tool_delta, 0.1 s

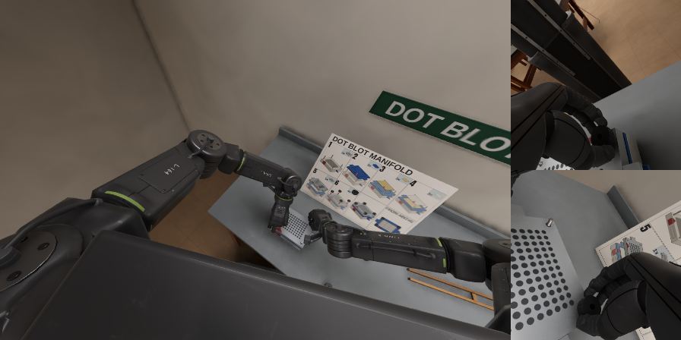R 222 670 194, 0 100 0, 5 0 100, 19, tips 13 23 105, 21 54 106, 5 54 105, -9 35 47, -18 35 43. L 70 670 198, 0 100 0, 30 0 95, 19, tips 13 -23 105, 20 -55 106, 6 -55 105, -8 -36 47, -18 -35 43. Base. Camera 749, 0 83 55, 100 0 0

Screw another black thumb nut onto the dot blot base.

R501501500500500447502t500499500i500501500m500502500r500500500l500500500 L501499500500500447503t500501500i500498500m500497500r500500500l500500500 B500500500
